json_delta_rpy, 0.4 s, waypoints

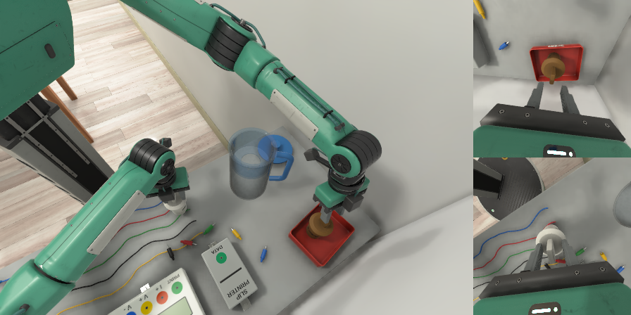R 391 5 877, 0 1 -100, 80 60 1, 40. L 802 114 945, 19 -16 -97, 63 78 0, 36. Base. Camera 655 -168 1507, -21 50 -84, 91 41 2

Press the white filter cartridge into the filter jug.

{"right": {"position": {"x": 0.2, "y": -0.2, "z": -1.0}, "rotation": {"roll": 0.0, "pitch": -0.1, "yaw": 0.0}, "grip": 0.00}, "left": {"position": {"x": -0.1, "y": -0.2, "z": -0.3}, "rotation": {"roll": 0.1, "pitch": 0.0, "yaw": -0.1}}, "base": {"forward": 0.1, "left": 0.0, "turn_left": 0.0}}
